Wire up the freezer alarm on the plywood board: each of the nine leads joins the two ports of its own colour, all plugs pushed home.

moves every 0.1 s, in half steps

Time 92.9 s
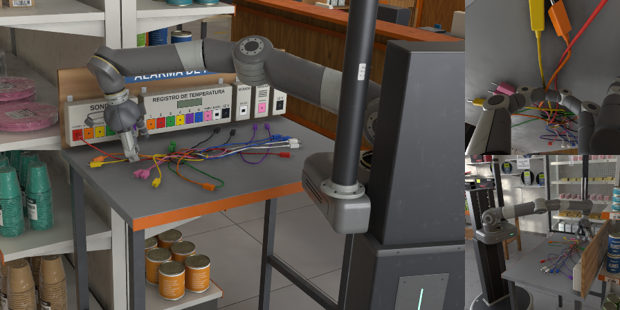C521 R435662664525596507489496599000t500495656i530625657m500512657r470626656e513585641

R521480492
R518486494
R512490497
hold
hold
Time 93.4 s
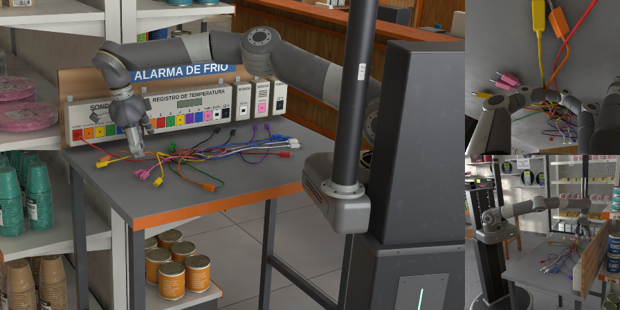C521 R438659663525597507489496599000t500495656i530625657m500512657r470626656e518579644

hold
hold
hold
R501496495
R503494486
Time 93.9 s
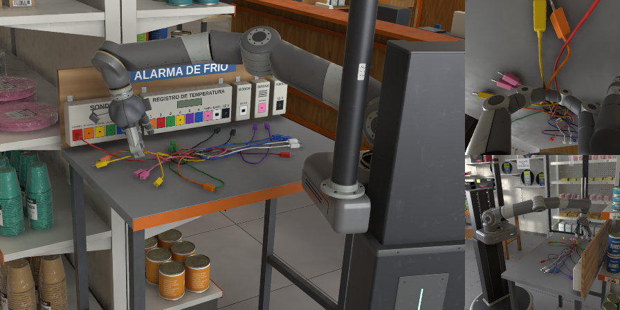C521 R438659662526596507489496599000t500495656i530625657m500512657r470626656e518579644

R505490476
R507486468
R507486461
R505488457
R501494455
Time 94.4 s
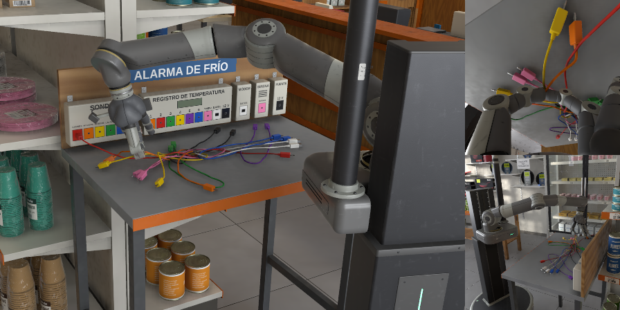C521 R440656652525596507489496599000t500495656i530625657m500512657r470626656e520574645

R496500454e501500497
R495506452t500519485
R494510455
R493514457
R494516462498500501500
